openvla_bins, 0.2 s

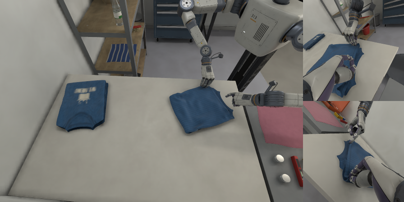R 376 -107 1030, -2 71 70, 13 70 -70, 0, tips 15 42 124, 20 51 126, 5 47 126, -12 47 121, -27 49 109. L 513 9 910, 14 38 91, 85 43 -31, 0, tips 33 -78 95, 29 -110 121, 6 -40 64, -10 -38 59, -22 -37 55. Base. Camera 1641, -2 -54 -84

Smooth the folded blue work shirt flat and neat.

129 128 125 120 129 127 2 130 136 121 128 123 124 128 126 127 128 128 128 128 128 128 128 128 128 128 128 128 0 128 128 128 128 128 128 128 128 128 128 128 128 128 128 128 128 128 128
